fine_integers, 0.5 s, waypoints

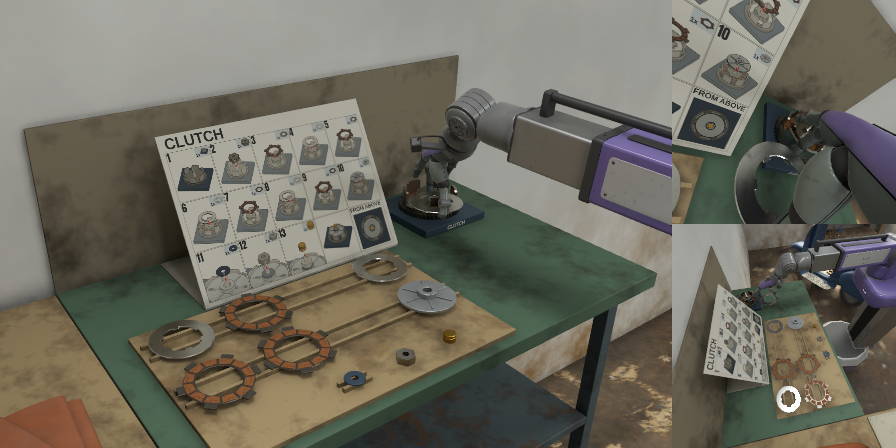R 732 140 119, 2 -1 -100, 96 -29 2, 93, tips 15 -14 120, 24 130 103, 5 95 124, -15 125 109, -32 110 93. Base. Camera -258 863 656, 80 -42 -44, -46 -89 1
73168,14041,11940,25099,18581,243,9310,1543,-1366,11961,2449,13013,10312,520,9522,12448,-1522,12506,10863,-3224,11000,9256,0,0,0

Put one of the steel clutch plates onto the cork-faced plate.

83851,6657,12336,25361,18094,398,9310,1492,-554,12197,2443,13028,10298,499,8353,12458,-1514,12496,10883,-3175,11000,9286,2,-4,-1
